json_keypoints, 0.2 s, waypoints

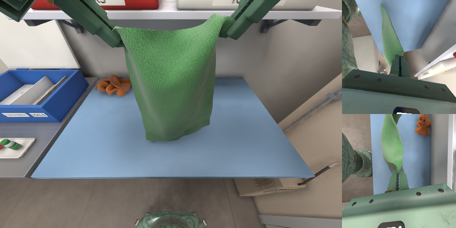R 418 -98 1182, 24 42 -87, 92 19 35, 4. L 418 93 1170, 23 -55 -80, 91 -16 38, 3. Base. Head 0 50. Camera 206 0 1228, 64 0 -77, 0 -100 0
{"right": {"points": [388.8, -149.2, 1286.5, 406.7, -100.5, 1177.7, 429.0, -95.9, 1186.1]}, "left": {"points": [389.9, 159.4, 1266.6, 428.3, 91.5, 1174.8, 407.6, 95.1, 1166.2]}, "base": [0.0, 0.0, 0.000], "head": [-0.001, 0.873]}

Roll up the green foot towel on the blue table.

{"right": {"points": [385.7, -146.8, 1283.4, 405.1, -97.4, 1175.1, 426.5, -92.5, 1183.8]}, "left": {"points": [387.1, 158.8, 1278.2, 421.9, 93.9, 1183.0, 403.8, 98.1, 1175.6]}}
